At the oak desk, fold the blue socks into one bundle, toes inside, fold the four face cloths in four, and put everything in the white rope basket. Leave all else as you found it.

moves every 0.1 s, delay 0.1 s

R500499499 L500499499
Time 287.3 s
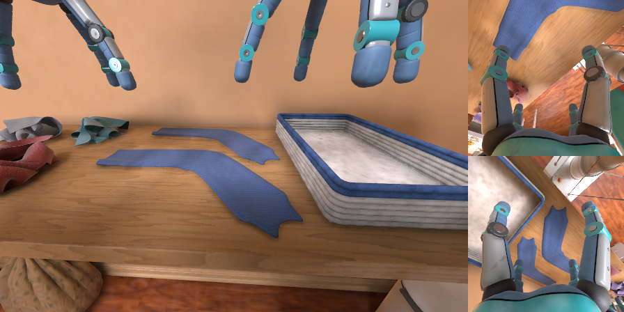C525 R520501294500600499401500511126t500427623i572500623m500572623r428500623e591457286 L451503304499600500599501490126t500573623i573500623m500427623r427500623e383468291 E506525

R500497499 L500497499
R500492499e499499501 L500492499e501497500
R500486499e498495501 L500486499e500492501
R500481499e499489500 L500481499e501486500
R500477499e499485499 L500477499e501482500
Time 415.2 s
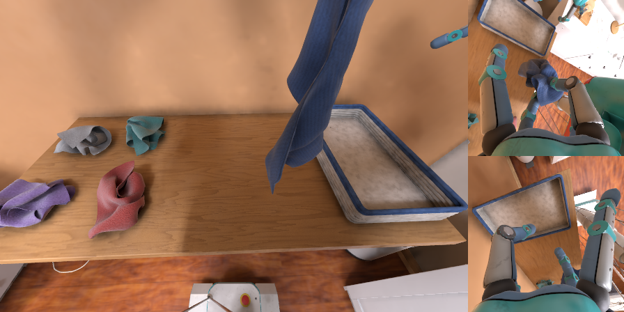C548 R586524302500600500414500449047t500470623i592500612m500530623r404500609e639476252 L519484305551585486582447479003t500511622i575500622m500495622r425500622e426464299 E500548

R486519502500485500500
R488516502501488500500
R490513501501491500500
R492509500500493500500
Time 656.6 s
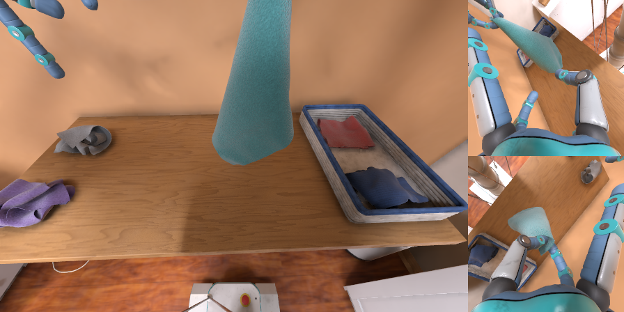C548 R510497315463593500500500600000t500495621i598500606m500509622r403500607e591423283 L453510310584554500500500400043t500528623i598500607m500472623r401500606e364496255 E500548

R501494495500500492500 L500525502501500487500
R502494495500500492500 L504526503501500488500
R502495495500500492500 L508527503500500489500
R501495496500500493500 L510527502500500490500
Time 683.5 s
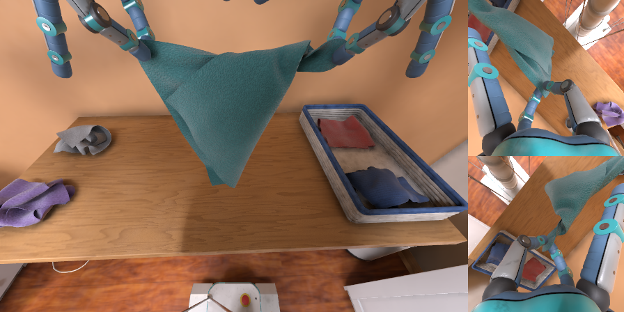C548 R527516299468595500500500600000t500495621i598500606m500509622r403500607e603427280 L474516299533595500500500400000t500502620i598500607m500488624r401500606e387478286 E500548

hold
hold
hold
hold
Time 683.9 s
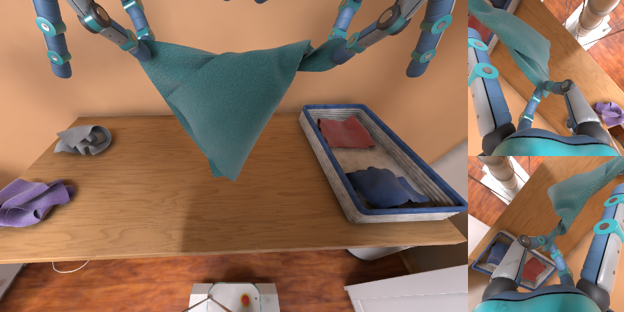C548 R527516299468595500499500600000t500495621i598500606m500509622r403500607e603427280 L474516299533595500500500400000t500502620i598500607m500488624r401500606e387478286 E500548

hold
hold
hold
hold
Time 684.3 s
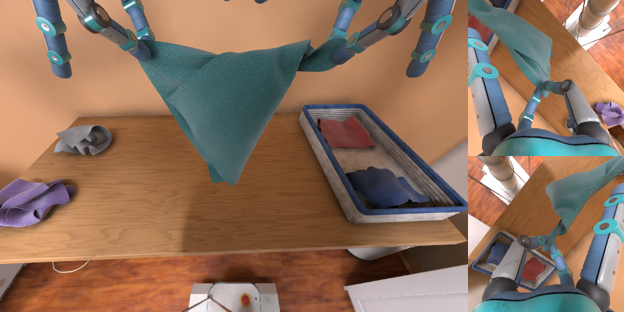C548 R527516299468595500499500600000t500495621i598500606m500509622r403500607e602427280 L474516299533595500500500400000t500502620i598500607m500488624r401500606e387478286 E500548

hold
hold
R499496500 L501502503500500498500
R498493500501498499500 L501505507500500495500
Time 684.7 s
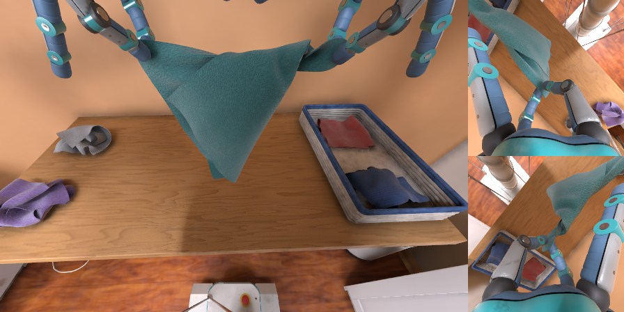C548 R527516299468595500499500600000t500495621i598500606m500509622r403500607e602427280 L474516299533594500500500400000t500502620i598500607m500488624r401500606e387479285 E500548

R497491501501496498500 L501508510500500491500
R495489501502495498500 L502509513500500488500
R494487502502494498500 L504511514500500486500
R494487502502494497500 L505513515500500484500
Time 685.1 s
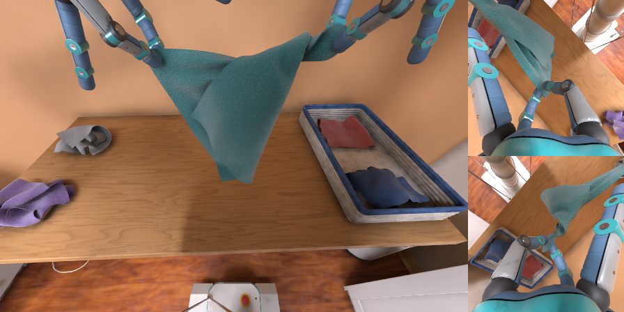C548 R525513300469595500495498600000t500495621i598500606m500509622r403500607e601426280 L475519304544590500500500400000t500502620i598500607m500488624r401500606e384483282 E500548

R494487503502494497500 L505512514500500484500
R494488503502493497500 L504510512500500485500
R494489502503490497500 L505508510501500487500
R495490502503487498500 L505507508501499489500
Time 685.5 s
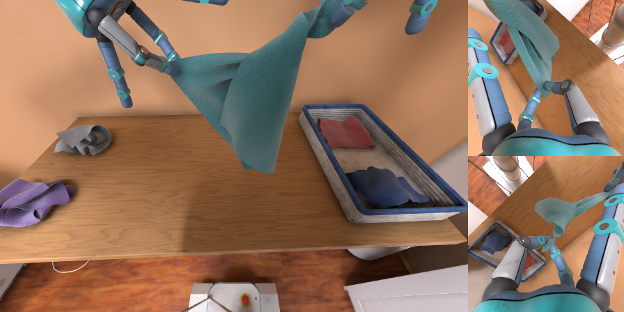C548 R523508301474596500485496599000t500495621i598500606m500509622r403500607e598424280 L477525310563577499500499400000t500502620i598500607m500488624r401500606e381493276 E500548

R495491503503485498500 L506506506500500491500
R495492503503485497500e493499503 L506505506500500492500
R495491503503484497500e492498503 L506504506500500492500
R495491503503484498500e494499503 L505505505500500492500
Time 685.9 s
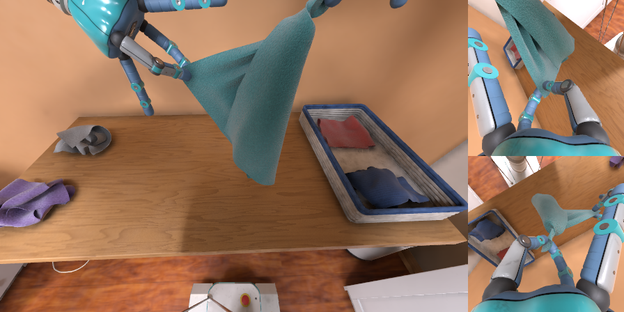C548 R520504303478598499461492592000t500495621i598500606m500509622r403500607e595423282 L480528314575566500500500400000t500502620i598500607m500488624r401500606e382501273 E500548

R495492502503485498500 L506504505500500492500
R496493503504485498500 L507504504500500493500
R496493503504485497500 L506504504500499493500
R496493503503485497500 L506503503500499492500
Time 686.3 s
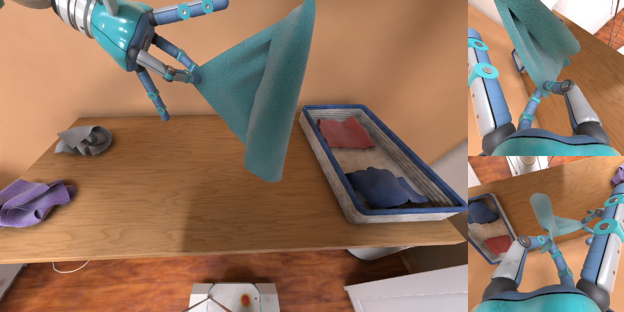C548 R519502304481598499443489581000t500495621i598500606m500509622r403500607e593424283 L483531316581558499500500400000t500502620i598500607m500488624r401500606e383506271 E500548

R495494502503484497500 L505502502500500492500
R496494501503484498500 L505502502501500492500
R497495501503485498500 L504502501501500493500
R496495501503485498500 L504502501500500494500
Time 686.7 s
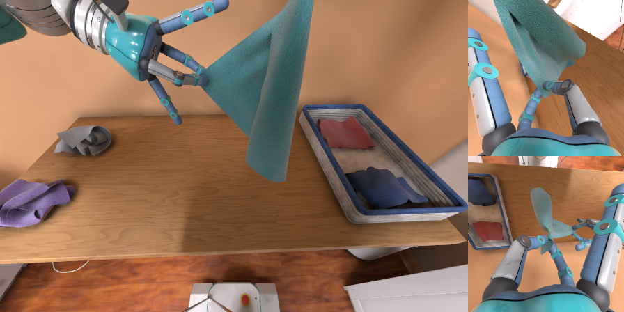C548 R517500306485599499425489565000t500495621i598500606m500509622r403500607e591425284 L485532317588548500500500400000t500502620i598500607m500488623r401500606e386512269 E500548

R496495501503484498500 L504502500500500496500
R496495501502484499500e496500501 L504502500500500497500
R496495501502484499500 L504502500500500498500
R496495501502484499500 L504502500500500498500
